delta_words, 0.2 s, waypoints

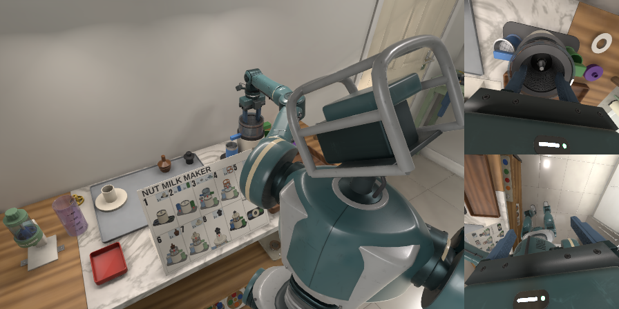R 531 315 528, 0 100 0, 75 0 -66, 110. L 91 665 1111, 1 100 0, 86 -1 50, 57. Base. Camera 1734, 0 62 79, 100 0 0

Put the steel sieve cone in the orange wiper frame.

R right 0 L down 1 tipaway 0 close 15 B500500500
